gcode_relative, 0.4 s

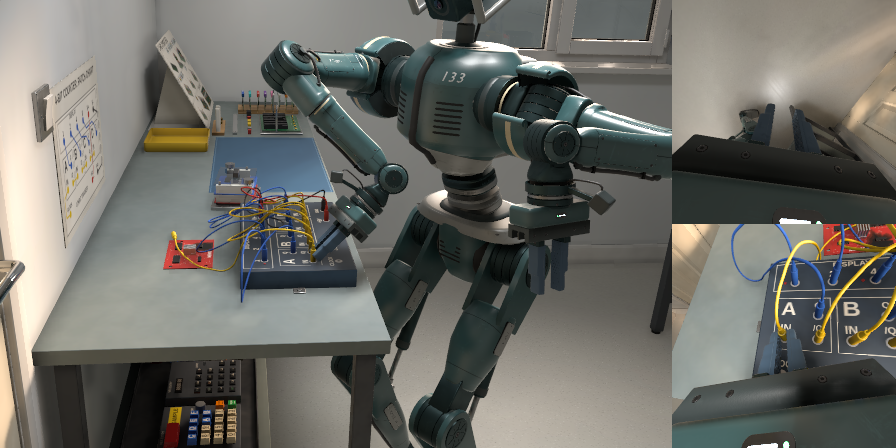R 367 -35 59, 69 -22 -68, -30 -95 1, 10. L 330 463 179, 4 17 -99, 97 -26 -1, 26. Base. Camera 1180 988 628, -60 -72 -36, -78 63 4

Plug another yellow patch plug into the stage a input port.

T1 G91 G1 X-0.5 Y0.7 Z-0.3 A0.0 B0.4 C0.5 S25.7
